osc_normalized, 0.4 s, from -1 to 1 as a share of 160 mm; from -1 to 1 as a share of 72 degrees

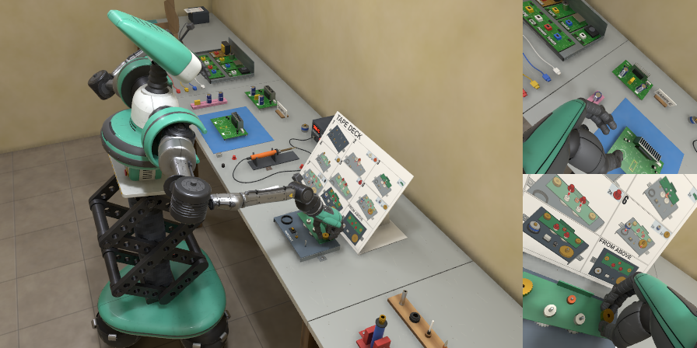R 438 -513 45, -1 1 -100, 97 -24 -2, 13, tips 14 29 124, 24 56 125, 6 59 125, -10 41 57, -22 41 51. L 364 425 199, 33 -72 -61, -53 -67 51, 32, tips 15 -24 124, 24 -70 125, 6 -70 125, -10 -40 66, -21 -39 60. Base. Camera -210 -1427 1096, 34 73 -60, 91 -41 2

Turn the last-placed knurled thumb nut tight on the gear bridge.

[-0.009, -0.016, 0.007, -0.005, -0.002, -0.584, 0.99, 0.000, 0.000, 0.000, 0.000, 0.000, 0.000, 0.000, 0.000, 0.000, 0.000, 0.000, 0.000, 0.000, 0.000, 0.000, 0.000, 0.000, 0.000, 0.000, 0.000, 0.000, 0.34, 0.000, 0.000, 0.000, 0.000, 0.000, 0.000, 0.000, 0.000, 0.000, 0.000, 0.000, 0.000, 0.000, 0.000, 0.000, 0.000, 0.000, 0.000]
